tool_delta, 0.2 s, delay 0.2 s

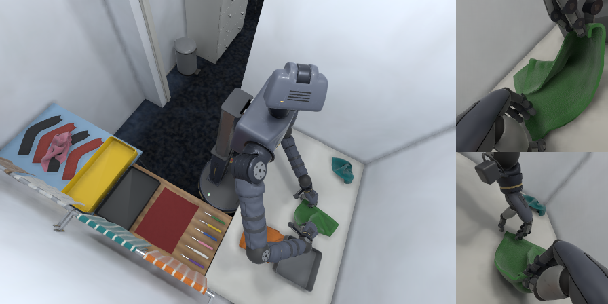R 582 1197 43, 11 99 9, 79 -14 60, 0, tips 16 40 125, 22 53 126, 4 49 126, -12 47 122, -27 49 109. L 657 1272 195, 7 100 -7, -74 9 66, 42, tips 15 -18 124, 21 -75 125, 4 -75 125, -12 -76 122, -27 -78 109. Base. Camera 2085, 11 92 38, 99 -12 0

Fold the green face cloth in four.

R500500500t506545471i495471485m501484491r500500500l500500500 L499500503500500500501t500500500i500500500m500500500r500500500l500501500 B500500500
